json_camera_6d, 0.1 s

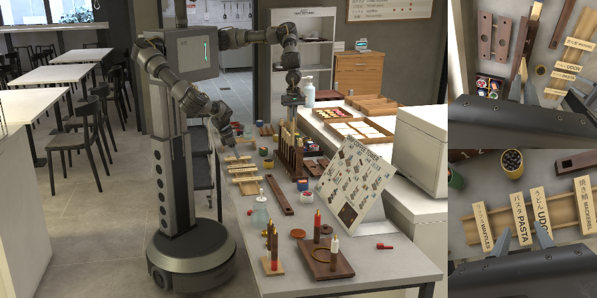R 68 28 2132, 40 84 37, 14 34 -93, 48. L 344 -151 2045, 4 94 34, -99 8 -10, 8. Base. Camera 855, -3 -94 -35
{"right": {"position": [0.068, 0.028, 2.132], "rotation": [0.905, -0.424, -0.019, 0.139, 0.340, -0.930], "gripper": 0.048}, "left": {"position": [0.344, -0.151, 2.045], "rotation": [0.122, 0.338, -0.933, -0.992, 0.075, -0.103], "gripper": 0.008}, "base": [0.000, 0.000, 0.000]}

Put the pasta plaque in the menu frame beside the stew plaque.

{"right": {"position": [0.061, 0.050, 2.143], "rotation": [0.924, -0.383, -0.006, 0.134, 0.337, -0.932], "gripper": 0.048}, "left": {"position": [0.344, -0.151, 2.045], "rotation": [0.122, 0.338, -0.933, -0.992, 0.075, -0.103], "gripper": 0.000}, "base": [0.000, 0.000, 0.000]}
